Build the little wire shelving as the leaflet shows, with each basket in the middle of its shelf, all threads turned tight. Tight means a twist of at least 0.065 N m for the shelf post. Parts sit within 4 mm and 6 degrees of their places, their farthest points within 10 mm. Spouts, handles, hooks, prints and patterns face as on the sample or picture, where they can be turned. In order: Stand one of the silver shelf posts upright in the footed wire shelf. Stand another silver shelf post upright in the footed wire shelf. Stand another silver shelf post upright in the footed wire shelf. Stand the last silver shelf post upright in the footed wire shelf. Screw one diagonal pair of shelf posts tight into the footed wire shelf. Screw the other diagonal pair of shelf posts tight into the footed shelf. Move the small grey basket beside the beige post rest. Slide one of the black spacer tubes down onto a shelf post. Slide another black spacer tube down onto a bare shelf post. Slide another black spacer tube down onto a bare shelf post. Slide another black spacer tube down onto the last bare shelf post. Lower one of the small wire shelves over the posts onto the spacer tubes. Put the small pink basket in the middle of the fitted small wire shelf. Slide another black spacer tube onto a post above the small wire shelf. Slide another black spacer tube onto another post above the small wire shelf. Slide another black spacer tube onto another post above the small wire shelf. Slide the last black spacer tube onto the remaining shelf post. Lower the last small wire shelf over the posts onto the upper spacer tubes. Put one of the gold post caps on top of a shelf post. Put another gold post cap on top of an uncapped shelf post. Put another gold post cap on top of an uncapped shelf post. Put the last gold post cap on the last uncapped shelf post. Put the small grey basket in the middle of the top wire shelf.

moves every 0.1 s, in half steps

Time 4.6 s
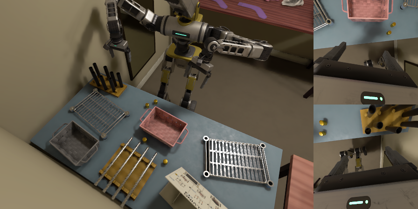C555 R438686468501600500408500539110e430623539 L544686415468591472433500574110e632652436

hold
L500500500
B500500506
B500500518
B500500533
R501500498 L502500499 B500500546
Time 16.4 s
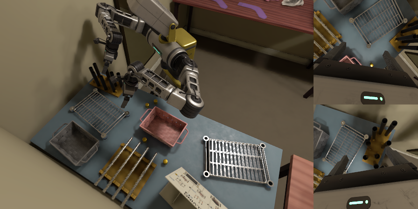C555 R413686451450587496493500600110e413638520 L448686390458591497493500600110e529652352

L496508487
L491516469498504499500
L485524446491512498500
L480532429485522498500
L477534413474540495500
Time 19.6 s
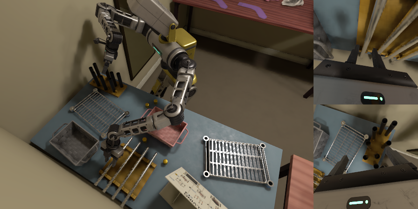C555 R413686451450587496493500600110e413638520 L429735318475588461584500445038e512669353

L500536500
L500528500
L500522500
L501512502
hold
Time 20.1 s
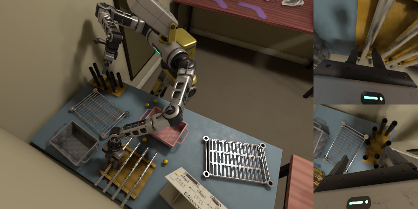C555 R413686451450587496493500600110e413638520 L429741318474588461584500445038e511672354

hold
L499498498500500500471
hold
L500500500
hold
hold
L500500500500500500493
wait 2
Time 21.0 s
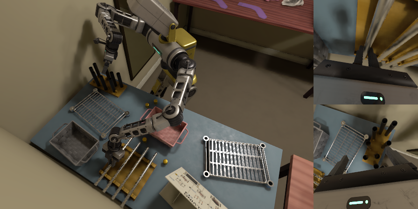C555 R413686451450587496493500600110e413638520 L429741318474588461584500445015e511672354

L500484500e498486499
L500464500
L499446502
L495434505502498501500
L483422519507490509500
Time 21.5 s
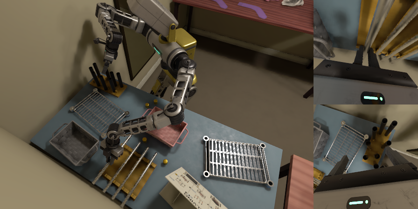C555 R413686451450587496493500600110e413638520 L429730319474588461584501446015e512667353

L469416536511484518500
L453422555517478524500
L442434566523472529500e482476509
L436446574528466532500e474480512
L433452577531464535500e474488512
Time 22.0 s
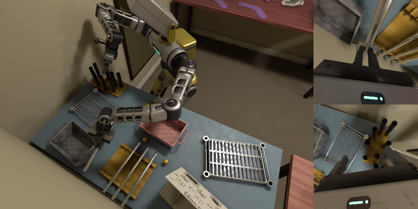C555 R413686451450587496493500600110e413638520 L415710334461587469591530470015e509661355

L431458580535464534500
L430462582537466533500
L428466583540464532500
L428468583542464532500
L429468585546466531500e460504522
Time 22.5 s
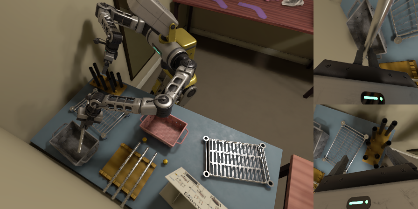C555 R413686451450587496493500600110e413638520 L396700357443580483579559517015e499661360

L429472585548466530500e461502524
L429474585549466527500e458506527
L429476585551468525500e455512532
L429478585554472522500e454514536
L429482587556472521500
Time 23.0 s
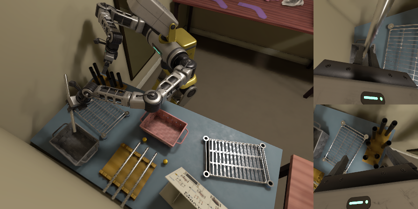C555 R413686451450587496493500600110e413638520 L377694378428570497553557562015e486663368

L429484587557474519500
L429494587557476517500
L429504585556478515500
L432516582556480513500
L446534567545486510500e462536557
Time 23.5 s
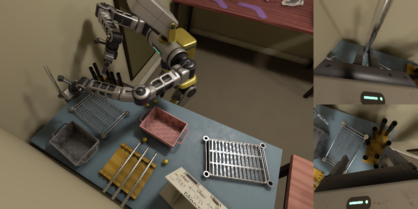C555 R413686451450587496493500600110e413638520 L356693404416552515526515595015e472671384

L462548548531490506500e476534546
L480546524518494503500e487526527
L492536509
L498520501
L500508500500500500500
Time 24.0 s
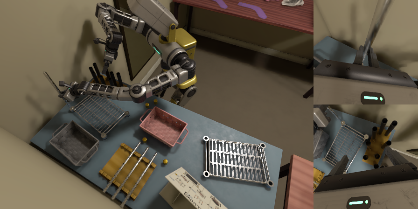C555 R413686451450587496493500600110e413638520 L350703411414547519521500598015e469678391

hold
L502498499
hold
hold
hold
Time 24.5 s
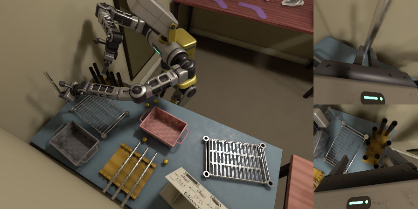C555 R413686451450587496493500600110e413638520 L350703411414547519521500598015e469678390

L499512502
L499524502502500499500
L499528502
L500522500
L500514500
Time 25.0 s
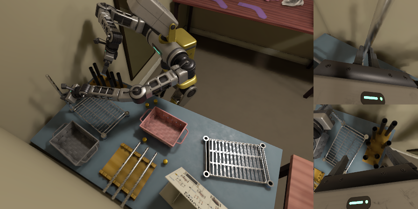C555 R413686451450587496493500600110e413638520 L350708412414547519521499598015e469681392

L500506500
hold
hold
L500500500
hold
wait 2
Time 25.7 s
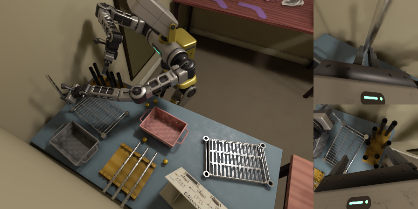C555 R413686451450587496493500600110e413638520 L350708412414547519521499598015e469681392

L500500500500500500523
hold
hold
hold
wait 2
L513496496
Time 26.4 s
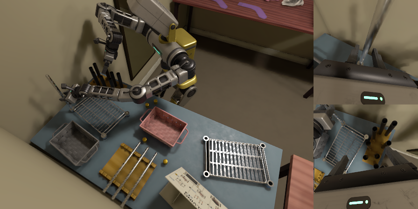C555 R413686451450587496493500600110e413638520 L350708412414547519521499598038e469681392

L529488492
L546478487498502501500
L562472482496502499500
L574472467485502498500
L581474450474506497500
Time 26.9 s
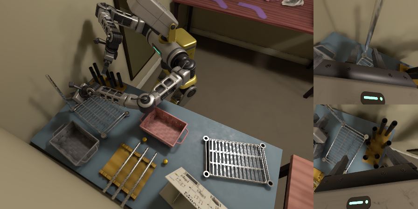C555 R413686451450587496493500600110e413638520 L366701405414549516523508597038e480678375

L581480435463510496500e564464434
L579486427455512494500
L577492420448514492500
L575498414443516489500
L571500413440520486500
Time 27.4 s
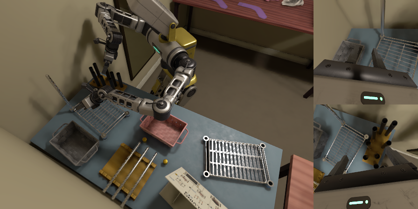C555 R413686451450587496493500600110e413638520 L388699384419559501536548580038e498669359

L570502411439522482500
L568506410440522480500e556466478
L567508408440524478500e553466483
L567506406441526475500
L567508406442528471500
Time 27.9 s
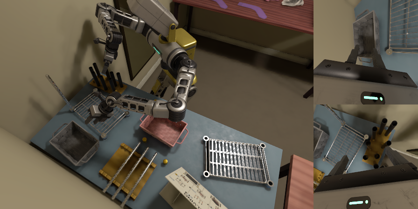C555 R413686451450587496493500600110e413638520 L407700358431570481563571532038e514661353

L565512407441530469500
L563514409443530466500
L565516409446530463500
L565520407450530462500e536490496
L563524407453532459500
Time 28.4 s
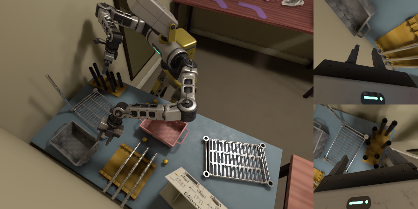C555 R413686451450587496493500600110e413638520 L425705333448576461585547478038e525658351

L562528410455532459500
L561540414459530458500
L557552421464526460500
L543560438474520468500
L530564458483514478500
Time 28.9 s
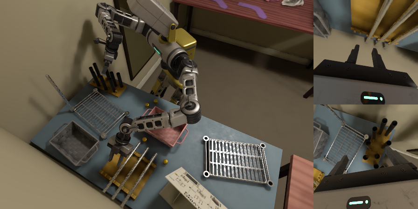C555 R413686451450587496493500600110e413638520 L440718312464577448585504447038e530661350

L515554479490508488500
L505536490e492502500
L501518498e498498501
hold
L501500502500500500500
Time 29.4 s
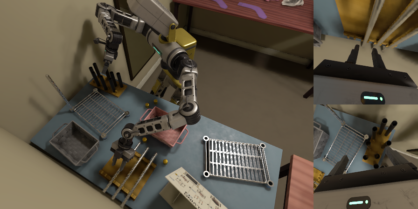C555 R413686451450587496493500600110e413638520 L441725310465577446584500445038e529663350

hold
hold
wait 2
L498514499
L497528497
L497544497
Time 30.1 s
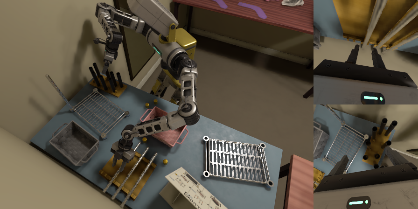C555 R413686451450587496493500600110e413638520 L441729310465577446584500445038e528664350

L497550497
L498546499
L500534500
L500526500
L500520500
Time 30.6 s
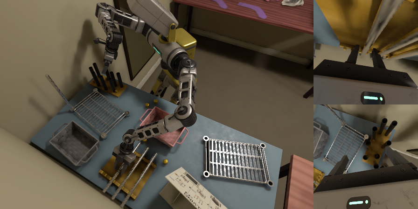C555 R413686451450587496493500600110e413638520 L440740309465577446584500445038e525668351

L500510500
hold
L500500500
L500500500500500500471
hold
hold
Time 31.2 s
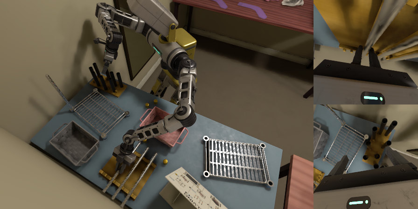C555 R413686451450587496493500600110e413638520 L440740310465577446584500445016e525669351

hold
hold
L500500500500500500493
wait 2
L500486500
L500468500
L501450502502500499500
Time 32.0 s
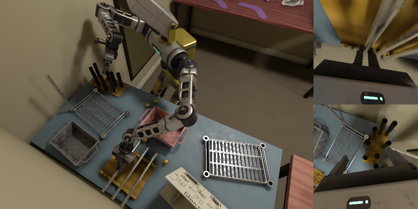C555 R413686451450587496493500600110e413638520 L440736310465577446584500445015e526668350

L500440508506498500500
L497440532521496502500
L493442556538490502500e507470502
L485446573551484502500e488474503
L480452583559478502500e476478505
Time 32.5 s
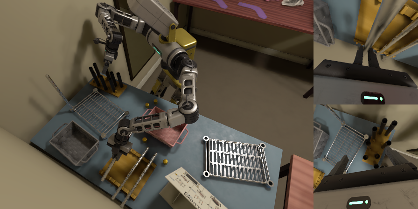C555 R413686451450587496493500600110e413638520 L438720323467589470588518457015e527661351

L477460586563474501500
L472462583562470499500
L468466578562466497500
L465466574561464495500
L462466571560462493500
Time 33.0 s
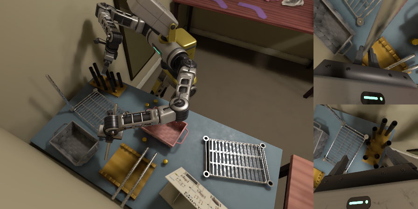C555 R413686451450587496493500600110e413638520 L430710345471594516596529502016e517659353

L459466568560460491500e454500515
L455466563558460492500e454502515
L452464557559460494500e460512513
L451468547557462496500e466516512
L454472534551466498500
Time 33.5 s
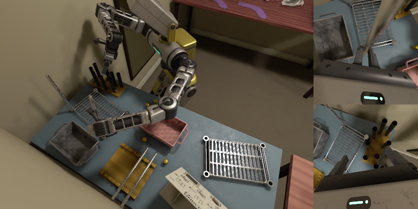C555 R413686451450587496493500600110e413638520 L417701360463577553587508548016e505661357

L460484522540472501500
L472500510528480504500
L484514502516488506500
L494522500507494504500
L498516501
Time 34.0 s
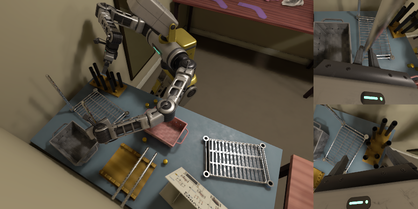C555 R413686451450587496493500600110e413638520 L411703362453564561579500561016e503667357

L500504500
hold
hold
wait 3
L501512498
L503522497
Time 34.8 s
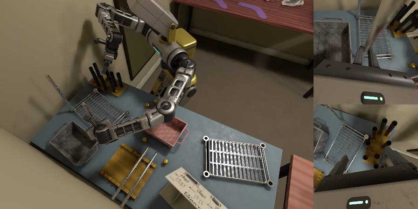C555 R413686451450587496493500600110e413638520 L411705362454564561579500561016e503668357

L501526498
L499524498
L500516500
hold
hold
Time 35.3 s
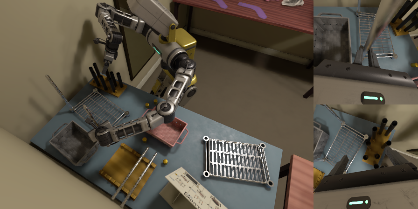C555 R413686451450587496493500600110e413638520 L412709362454564561579499561016e503670357

hold
L500500500
L500504500
hold
hold
L500506500500500500522
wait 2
L500500500
hold
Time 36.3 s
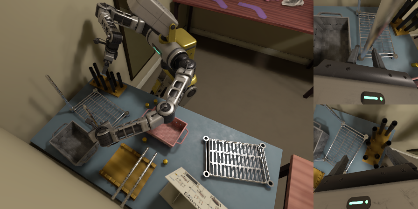C555 R413686451450587496493500600110e413638520 L412710362454564561579499561038e503671357

hold
L506492492
L514482484
L521472471
L529466463
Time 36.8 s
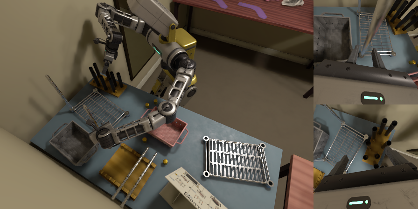C555 R413686451450587496493500600110e413638520 L415705357454564561579499561038e505669356

L543472454e526482490
L558484448e538486487
L568500445
L571512449
L564514455
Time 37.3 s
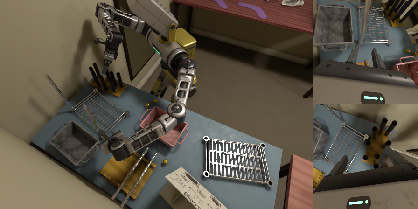C555 R413686451450587496493500600110e413638520 L432704343454564561579500561038e515668353

L556510461
L540506472
L524502483
L510502491
L503500497
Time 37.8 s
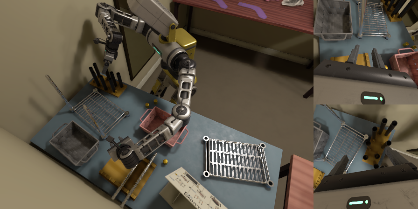C555 R413686451450587496493500600110e413638520 L440705337454564561579500561038e520669351

hold
hold
hold
R500492500e500492500 L500492500e502486499
R500478500e500478500 L500478500e502472499
R500462500e500464500 L500462500e502462499
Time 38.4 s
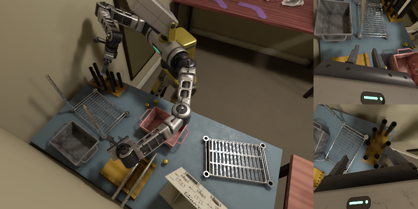C555 R413683451450587496493500600110e413636520 L440702337454564561579500561038e520666351

R500452500e502456499 L500452500e500456500
R500450500e502456501 L500450500e500456500
R500456500e500460500 L500458500e500460500
R500460500e500460500 L500460500e500460500
R500462500e500460500 L500462500e502460499
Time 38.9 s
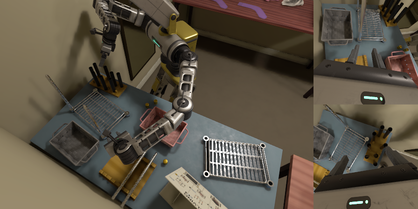C555 R413671451450587496493500600110e414624521 L440691337454564561579499561038e520654351

R500462500e500460500 L500462500e502460499
R500460500e500460500 L500462500e500460500
R500464500e500462500 L500464500e500462500
R500474500e498468499 L500474500e500468500
Re498482499 L500488500e500482500
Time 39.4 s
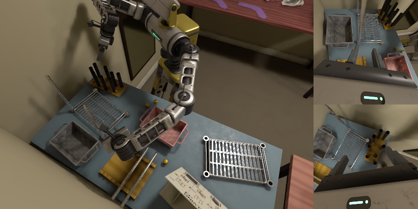C555 R413661451450587496493500600110e413613520 L440680337454564561579500561038e520644351

hold
R500500500
hold
hold
L504512493498500501500
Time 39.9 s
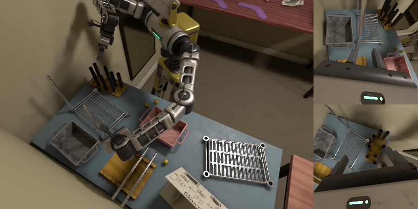C555 R413660451450587496493500600110e413613520 L440679337454564561579499561038e520643351

L507528481492502502500
L513544465477508509500
L516556454462514513500
L519558449448520513500
L517554449437526512500
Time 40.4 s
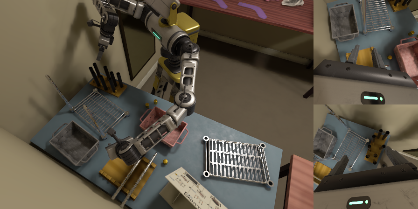C555 R413660451450587496493500600110e413613520 L444692328454576546584521549038e522646351

L515546452434530510500e536490494
L514540454433534507500
L515538456434536500500
L515536458434536496500
L515536458438536493500
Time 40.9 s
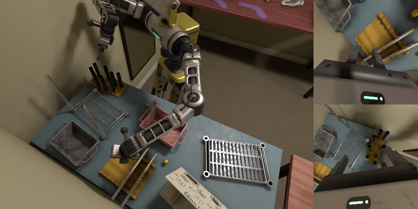C555 R413660451450587496493500600110e413613520 L448703316459591511591541503038e531644350

L516538460438536487500
L516544460439536482500
L516548460442536479500e498498499
L515556465452530478500
L509556474463522481500
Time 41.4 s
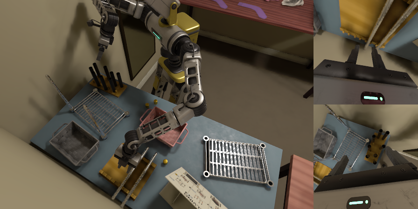C555 R413660451450587496493500600110e413613520 L452716305471590468587511451038e531645350

L506550486478514488500
L502536493492506494500
L503518497
L500504500
hold
hold
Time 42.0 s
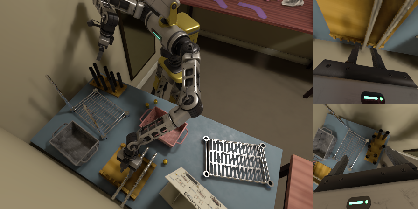C555 R413660451450587496493500600110e413613520 L453725302474588461584500445038e528648350

hold
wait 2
L500514500
L500530500498500501500
L502546499
L502552499
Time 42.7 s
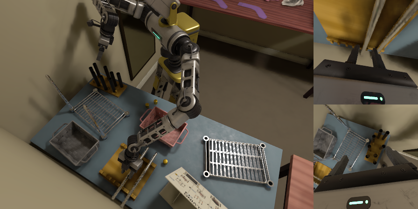C555 R413660451450587496493500600110e413613520 L453732302474588460584500445038e527650351

L500548500
L500536500
L500526500
L500520500
L500512500
